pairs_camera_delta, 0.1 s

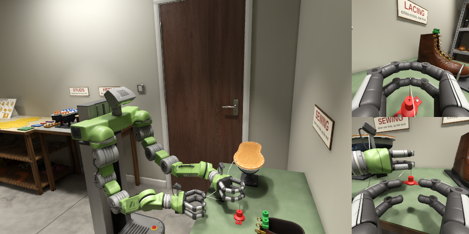R 129 367 908, 99 2 -13, -13 25 -96, 30, tips 18 -23 131, 18 23 131, -18 23 131, -18 -23 131. L 262 317 872, 46 19 -87, -88 16 -44, 0, tips 18 5 132, 18 -6 132, -18 -6 131, -18 7 131. Base. Camera 1444, -5 -97 -24

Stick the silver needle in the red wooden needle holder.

R: grip=-1 thumb thumb_x=+0 thumb_y=+0 thumb_z=-1 index index_x=+0 index_y=+0 index_z=+0 middle middle_x=+0 middle_y=-1 middle_z=+0 ring ring_x=+0 ring_y=+1 ring_z=+0 | L: position x=+1 y=+6 z=+3 thumb thumb_x=+0 thumb_y=-5 thumb_z=-4 index index_x=+0 index_y=+7 index_z=-4 middle middle_x=+0 middle_y=+7 middle_z=-4 ring ring_x=+0 ring_y=-7 ring_z=-4
